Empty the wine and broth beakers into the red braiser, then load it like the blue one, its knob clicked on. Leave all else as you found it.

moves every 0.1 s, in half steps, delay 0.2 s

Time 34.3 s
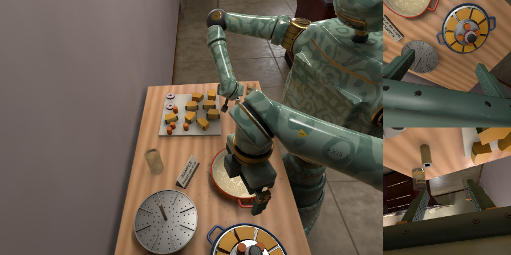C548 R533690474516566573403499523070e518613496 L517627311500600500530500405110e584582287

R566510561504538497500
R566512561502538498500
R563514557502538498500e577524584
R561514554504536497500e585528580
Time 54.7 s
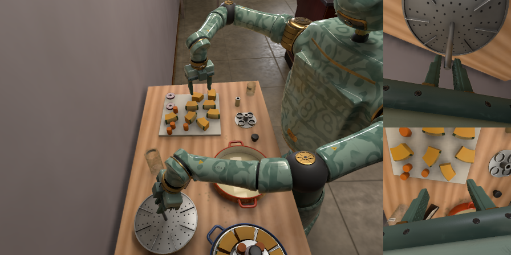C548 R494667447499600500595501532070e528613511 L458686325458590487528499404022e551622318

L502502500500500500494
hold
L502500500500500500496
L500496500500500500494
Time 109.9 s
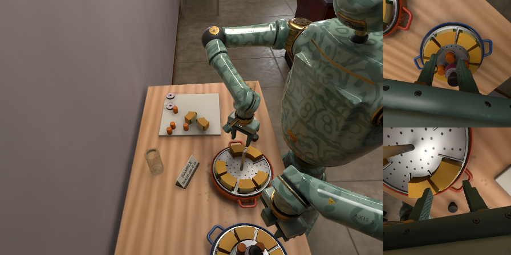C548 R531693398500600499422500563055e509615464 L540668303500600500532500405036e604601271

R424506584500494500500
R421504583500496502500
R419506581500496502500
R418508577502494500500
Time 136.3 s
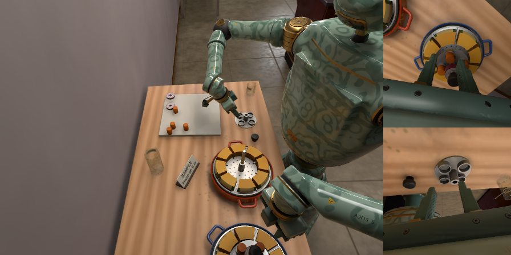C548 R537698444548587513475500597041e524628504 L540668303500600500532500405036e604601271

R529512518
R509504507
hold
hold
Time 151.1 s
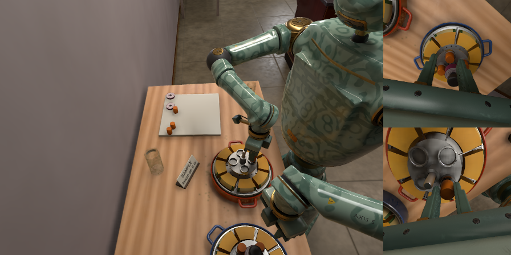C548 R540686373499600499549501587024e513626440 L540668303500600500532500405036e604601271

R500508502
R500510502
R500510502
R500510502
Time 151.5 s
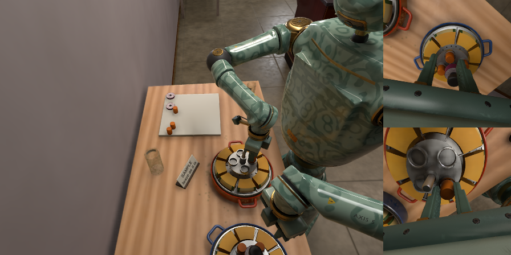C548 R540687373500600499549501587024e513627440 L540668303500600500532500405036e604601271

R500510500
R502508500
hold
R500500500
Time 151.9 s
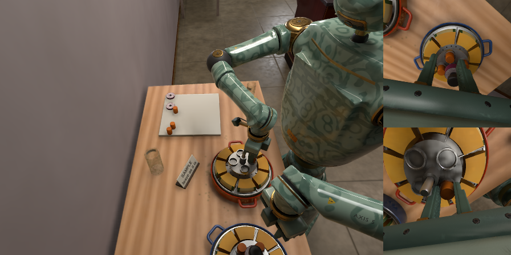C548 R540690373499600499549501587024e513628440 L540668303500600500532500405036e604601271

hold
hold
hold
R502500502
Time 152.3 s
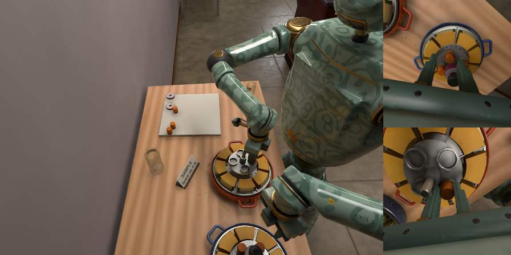C548 R540690373499600500549501587024e513628440 L540668303500600500532500405036e604601271

hold
R502498502500500500512
R500496500
R500496500
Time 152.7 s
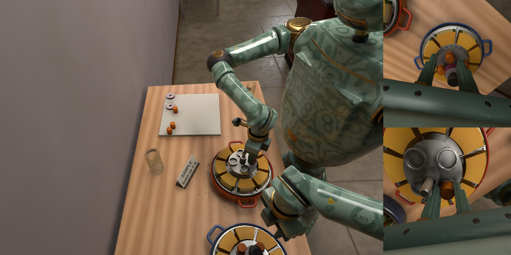C548 R540690373499600499549501587025e513628440 L540668303500600500532500405036e604601271

R500496500
R502488500
R500466500500502500500
R498442502500504500500
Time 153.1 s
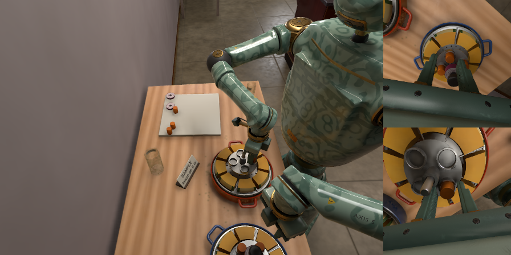C548 R540689373499600499549501587036e513628440 L540668303500600500532500405036e604601271

R495418505500510500500
R489406510500516498504
R474404518500518498500
R456414531502518500500
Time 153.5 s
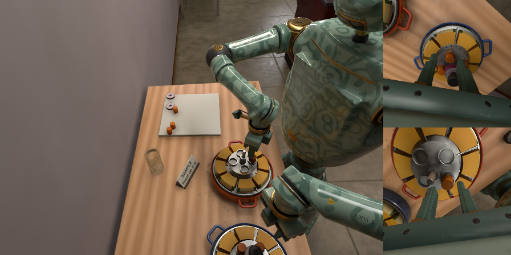C548 R540678374499600499552501585036e512621441 L540668303500600500532500405036e604601271

R438438544502520500500
R423464552500520500500
R415492557500518500500
R416512559500518500500
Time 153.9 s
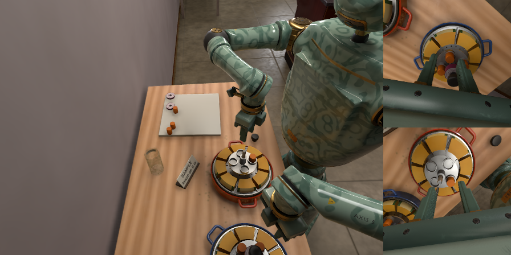C548 R529660381500600499565500576040e510610453 L540668303500600500532500405036e604601271

R416528559500520500500
R417536557500520500500
R419540556502518500500
R421546556502518502500
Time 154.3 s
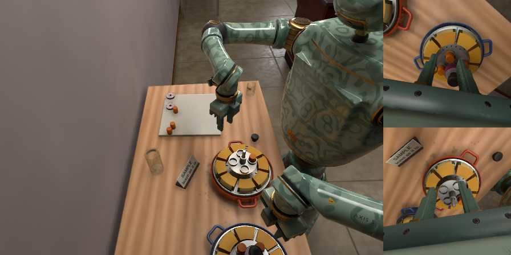C548 R513662392500600499574501568040e510611465 L540668303500600500532500405036e604601271

R421548554500518502500
R423550552500518500500
R425550552500520500500
R425552554500520502500
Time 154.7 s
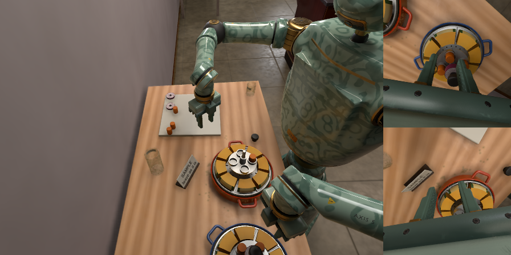C548 R496672403500600499582500557040e511616475 L540668303500600500532500405036e604601271

R423552554500520502500
R423554552500518502500
R425554552500518502500
R425552552500518502500
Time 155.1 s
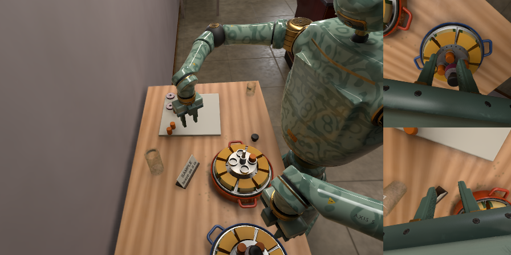C548 R480682415501600499589500545040e512622480 L540668303500600500532500405036e604601271

R424550550500518502500
R430546547500518502500
R443538537498514502500
R459526524498510502500
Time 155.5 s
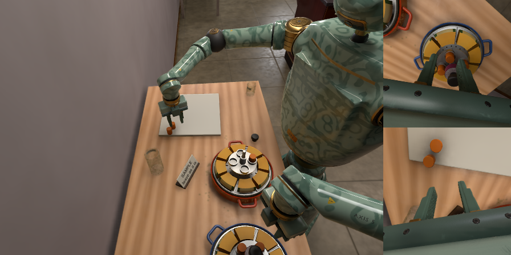C548 R464694426501600499595500532040e512628479 L540668303500600500532500405036e604601271

R481512511
R496502501
hold
R500498498500500500500
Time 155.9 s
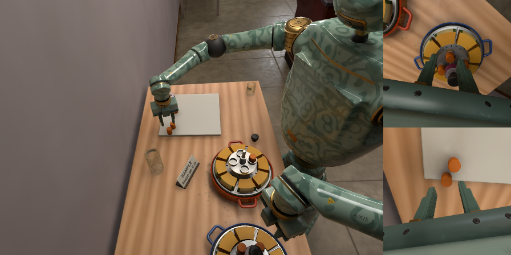C548 R455700432500600499597500525040e512631475 L540668303500600500532500405036e604601271

hold
hold
R502520500500500502497
R500540500
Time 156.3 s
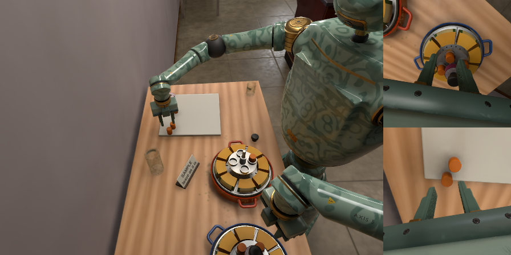C548 R455700432500600499597500525040e512631475 L540668303500600500532500405036e604601271

R500550500502500500497
R500544498
R502532500500500500497
R502518500
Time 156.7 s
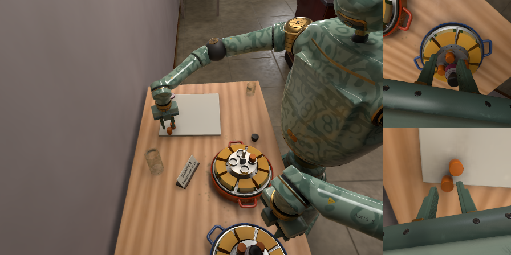C548 R454707432500600499597501525034e512635473 L540668303500600500532500405036e604601271

R500508502500500502497
hold
R500500500500500500497
hold
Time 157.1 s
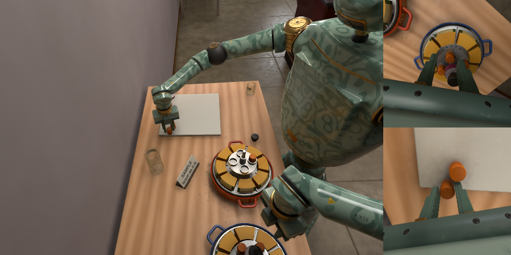C548 R455712432500600499597501525028e513637471 L540668303500600500532500405036e604601271

R502498500500500500497
hold
R500498500500500500497
hold
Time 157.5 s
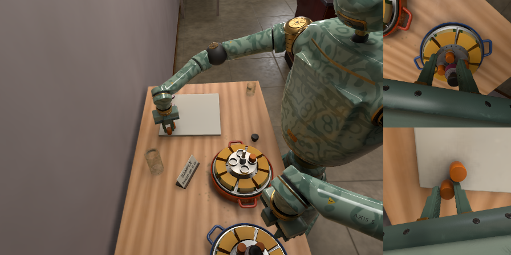C548 R455712431500600499597501525024e513637471 L540668303500600500532500405036e604601271

hold
R502476500
R506452497
R521442479500498500500
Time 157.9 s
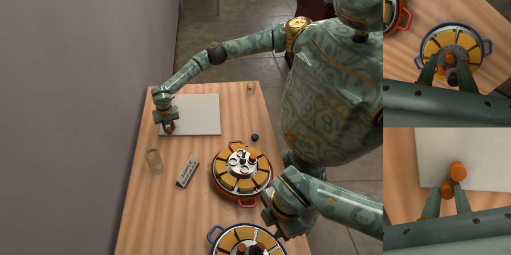C548 R454712431500600499597501525024e513637470 L540668303500600500532500405036e604601271

R538448456
R553454435500498500500
R563460422500498500500
R566464413
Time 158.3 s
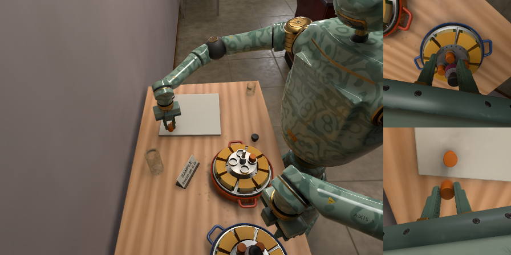C548 R458702427499600499597501526024e512632474 L540668303500600500532500405036e604601271

R568468411500498498500
R568470413500496498500
R568470415
R570470415
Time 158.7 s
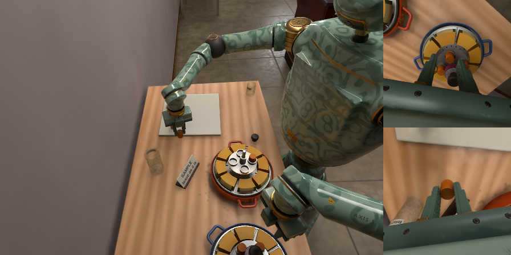C548 R472694409499600500596501527024e511629470 L540668303500600500532500405036e604601271

R572470416500498500500
R575472420500496500500
R577472422
R582472425498498498500
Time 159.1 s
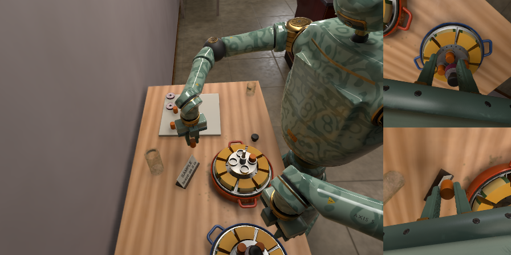C548 R486688391499600500596501529024e510627460 L540668303500600500532500405036e604601271

R587472430498498500500
R592474436500496500500
R594474441
R598480451500498498500
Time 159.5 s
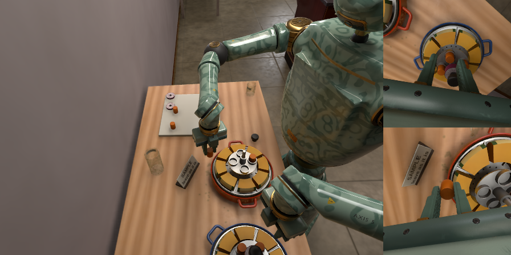C548 R506682374499600499595501531024e511624445 L540668303500600500532500405036e604601271

R600486463500498498500
R586500479
R563516491500498500500
R534534499
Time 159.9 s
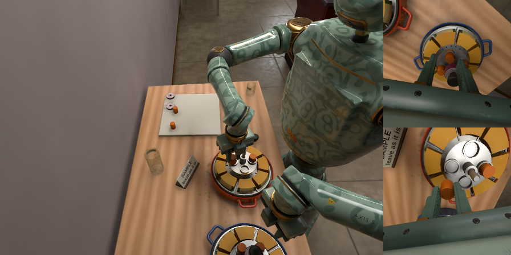C548 R524678365500600500595500532024e513624437 L540668303500600500532500405036e604601271

R512542500
R502530502
hold
hold
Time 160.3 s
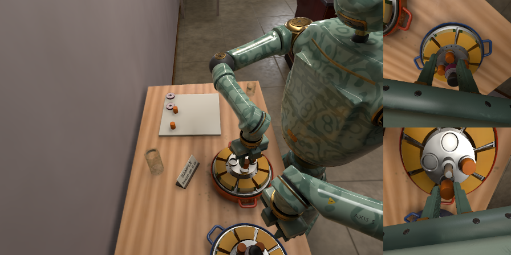C548 R532685364500600500594500533024e515629434 L540668303500600500532500405036e604601271

hold
R500502500
R498506500498500498500
R500508502
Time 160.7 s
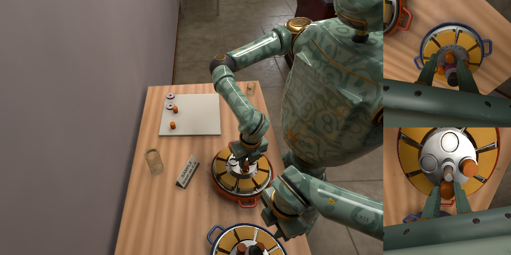C548 R532686364500600500594500533024e515629434 L540668303500600500532500405036e604601271

R500508502
R500510500
R500510500
R502508500
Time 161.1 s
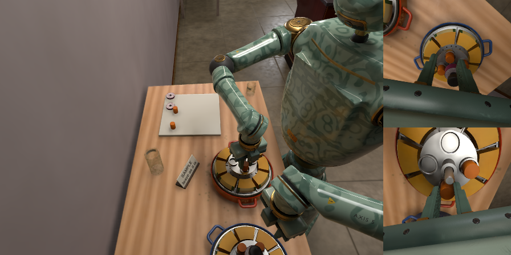C548 R532687364501600499594500533024e515631435 L540668303500600500532500405036e604601271

R502508502
R500508502
hold
R500500500
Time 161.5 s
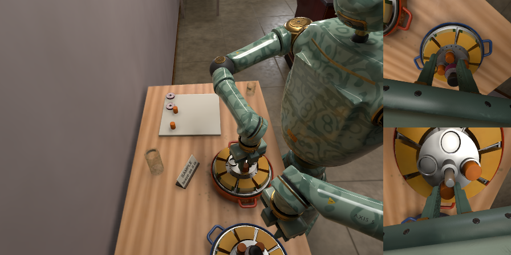C548 R532689364501600499594500533024e515632435 L540668303500600500532500405036e604601271

hold
hold
hold
hold
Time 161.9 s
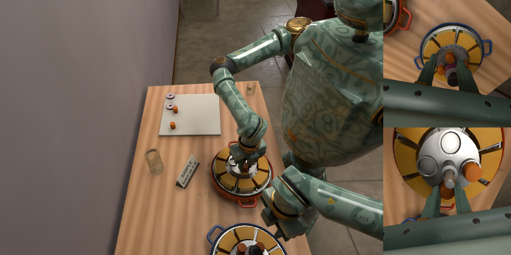C548 R532690364501600499594500533024e515632435 L540668303500600500532500405036e604601271

hold
R500498500500500500512
R500496500
R500494500
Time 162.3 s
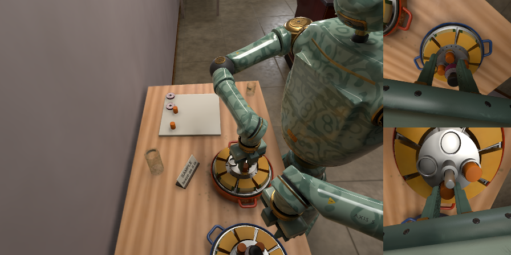C548 R532690364501600499594500533024e515632435 L540668303500600500532500405036e604601271

R502492502
R502472502
R498448502
R491424507
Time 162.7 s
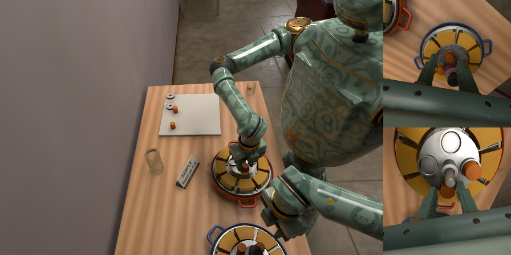C548 R532689364501600499594500533036e515632435 L540668303500600500532500405036e604601271

R481414519500502500504
R463426540
R444448559500502500500
R432474571
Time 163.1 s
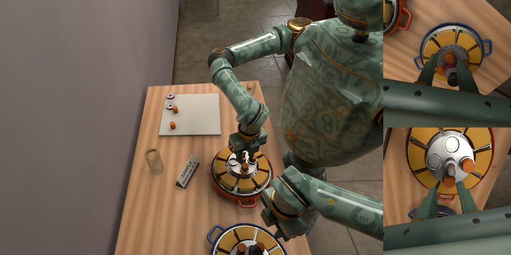C548 R530675365500600499594500533037e513623437 L540668303500600500532500405036e604601271

R425496578502502500500
R425514578502502500500
R427522578500502500500
R427528578500504500500
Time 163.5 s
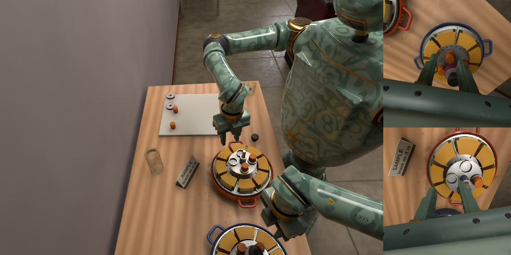C548 R517668379500600499595500532040e510618452 L540668303500600500532500405036e604601271

R428532575
R428536575
R428538573502502502500
R428538573
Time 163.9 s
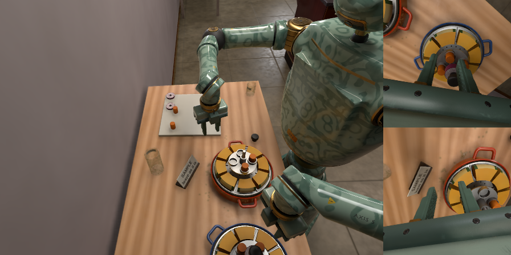C548 R501674396501600498595500530040e510620468 L540668303500600500532500405036e604601271

R430540573500502502500
R432542573
R430542573500502500500
R430542573500504500500
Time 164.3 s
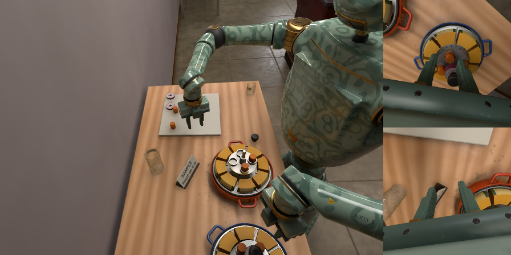C548 R486682411500600499596500529040e512623479 L540668303500600500532500405036e604601271

R430542573500504502500
R432542571
R433542569500502502500
R446536557
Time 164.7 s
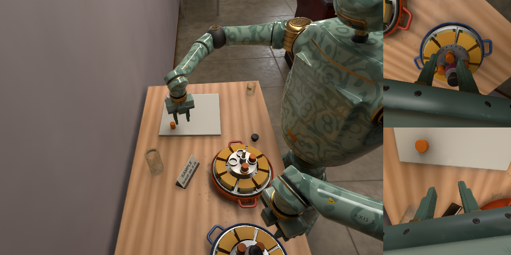C548 R471691427500600499596500527040e514626485 L540668303500600500532500405036e604601271

R460528540
R477516522
hold
R500498500
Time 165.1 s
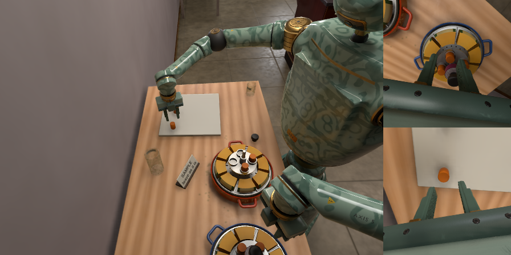C548 R459700440500600499597500526040e514630484 L540668303500600500532500405036e604601271

hold
hold
hold
R500520500500502500497
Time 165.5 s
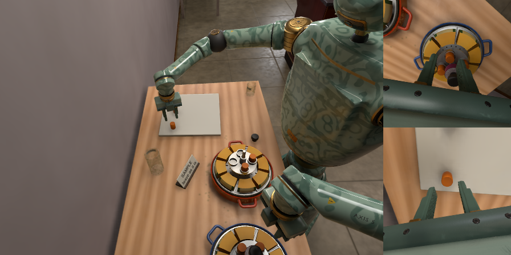C548 R458700440500600499597501526040e514630484 L540668303500600500532500405036e604601271

R500542500
R500552500500502500497
R500546500
R502532500500500502497
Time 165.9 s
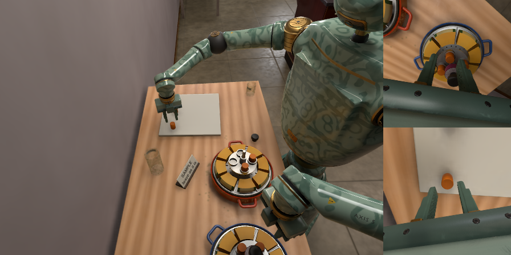C548 R458706440500600499597500525034e514634482 L540668303500600500532500405036e604601271

R502518500
R502508500500500500497
R500502500
R500500500500500500497
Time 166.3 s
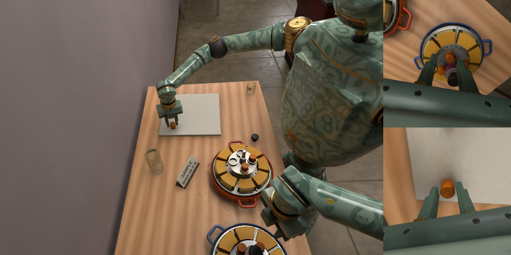C548 R458712440499600499597501525031e515636481 L540668303500600500532500405036e604601271

hold
R500498502500500500497
R500498502
R500494500500500500497
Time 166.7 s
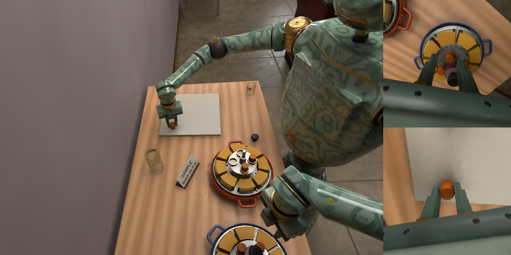C548 R458712440499600499597501525025e515637481 L540668303500600500532500405036e604601271

R502474500
R506452497
R526444482
R547446465500498500500
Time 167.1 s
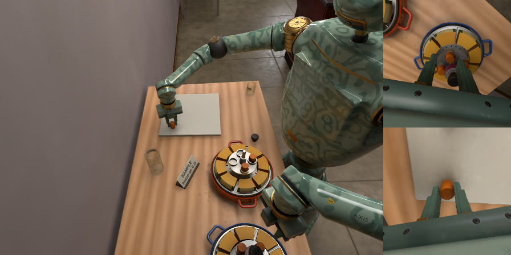C548 R458709440499600499597501524024e515634483 L540668303500600500532500405036e604601271

R565452448
R578456438500496500500
R585462433
R587466432
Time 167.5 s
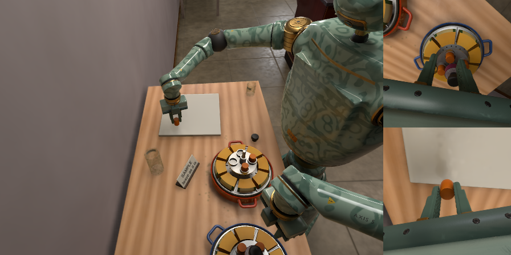C548 R466699433499600499597501525024e515630486 L540668303500600500532500405036e604601271

R587468430500498498500
R587466430500496498500
R589466430500496498500
R589468430500496498500
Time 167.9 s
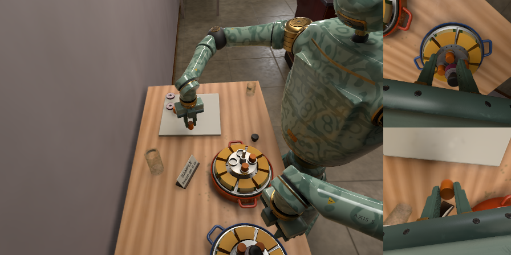C548 R484692419499600499596501527024e514628485 L540668303500600500532500405036e604601271

R589470430
R587470430500498498500
R587470432500496500500
R587470430
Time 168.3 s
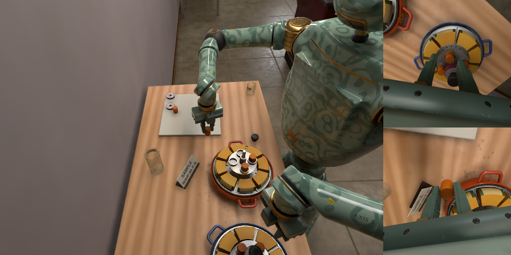C548 R505684403499600499595501530024e511626474 L540668303500600500532500405036e604601271

R587474432
R583480435500498498500
R569496447500496498500
R549514462
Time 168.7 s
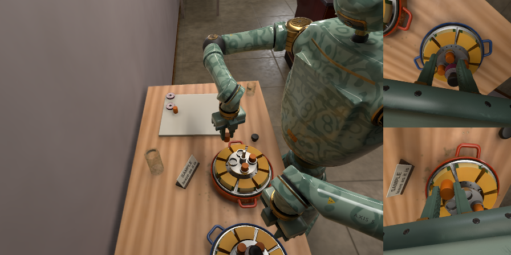C548 R520679390499600500595501531024e510625462 L540668303500600500532500405036e604601271

R526534482
R509544495
R500530500
hold
